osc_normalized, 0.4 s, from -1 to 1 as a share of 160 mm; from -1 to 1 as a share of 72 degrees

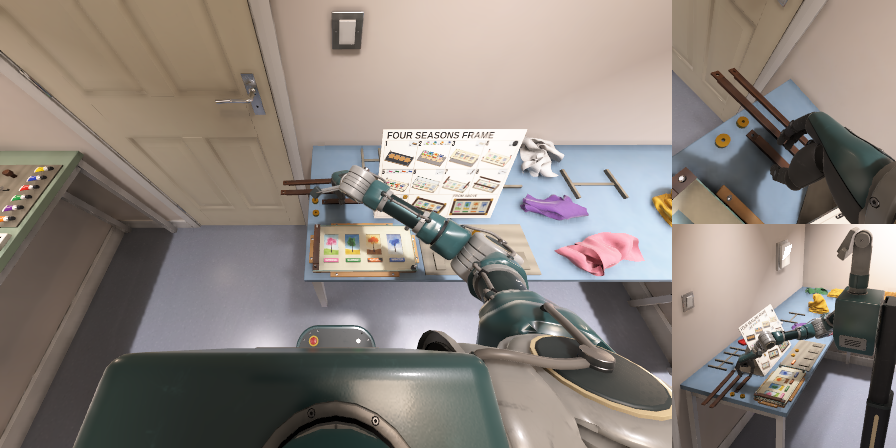R 563 -13 859, 1 0 -100, 97 24 1, 31, tips 15 24 124, 23 70 126, 6 70 125, -10 40 66, -21 40 60. Base. Head 0 62. Camera 118 -2 1494, 47 0 -88, 0 -100 0

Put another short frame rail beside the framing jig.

[-0.402, 0.184, 0.003, -0.003, -0.004, 0.409, 0.35, 0.000, 0.000, 0.000, 0.000, 0.000, 0.000, 0.000, 0.000, 0.000, 0.000, 0.000, 0.000, 0.000, 0.000, 0.000, 0.000, 0.000, 0.000, 0.000, 0.000]
